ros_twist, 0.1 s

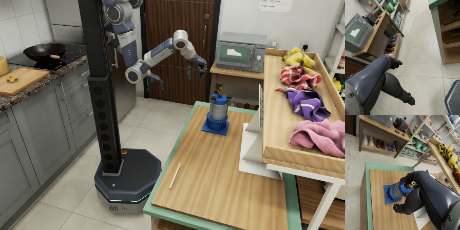R 453 -213 1130, 0 0 -100, 81 58 0, 60, tips 15 9 124, 23 84 126, 6 84 125, -10 41 66, -21 39 60. L 191 289 797, 0 0 -100, -96 -29 0, 96, tips 15 12 123, 21 -106 124, 4 -106 125, -13 -107 122, -28 -104 102. Base. Camera 370 -1440 1655, -2 85 -53, 100 4 2

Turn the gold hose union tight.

finished: true
